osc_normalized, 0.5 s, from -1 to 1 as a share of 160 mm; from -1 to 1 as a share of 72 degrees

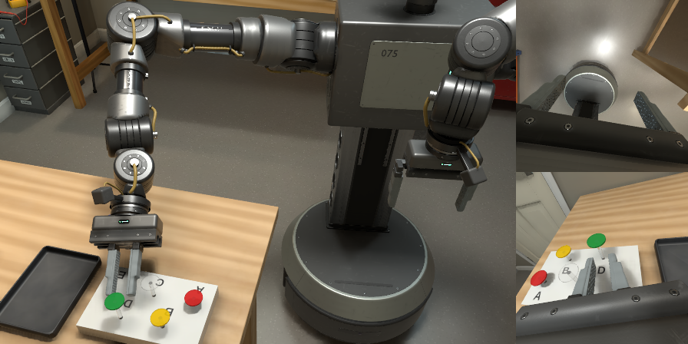R 653 -527 53, 91 11 -40, 11 -99 -3, 22. L 457 -16 107, 0 0 -100, 0 -100 0, 110. Camera 1035 -266 654, -75 -7 -65, -9 100 0

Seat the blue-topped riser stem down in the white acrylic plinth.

[-0.202, -0.088, 0.088, 0.365, 0.196, -0.223, 0.60, 0.000, 0.000, 0.000, 0.000, 0.000, 0.000, -1.00]
